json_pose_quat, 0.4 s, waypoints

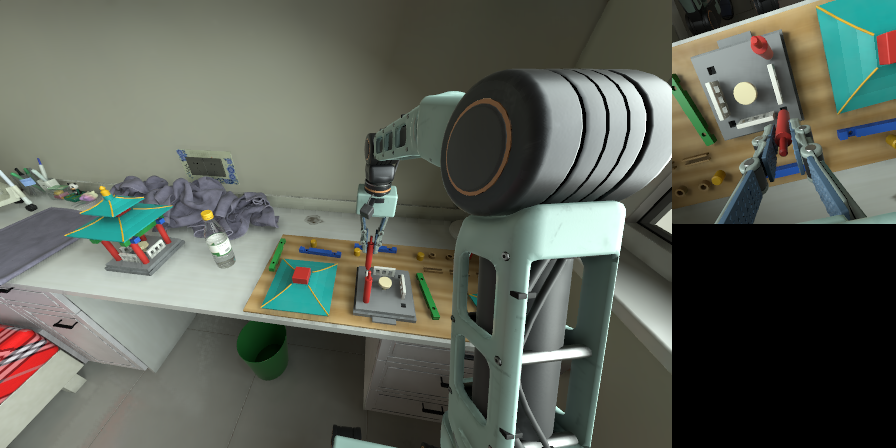R 502 123 151, -1 0 -100, -1 100 0, 18. Base. Camera 6 148 589, 79 12 -59, 15 -99 0
{"arm": {"position": [0.502, 0.123, 0.151], "rotation": [0.005, 0.003, -1.000, 0.000], "gripper": 0.018}, "base": [0.000, 0.000, 0.000]}

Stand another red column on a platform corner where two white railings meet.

{"arm": {"position": [0.504, 0.123, 0.131], "gripper": 0.000}}
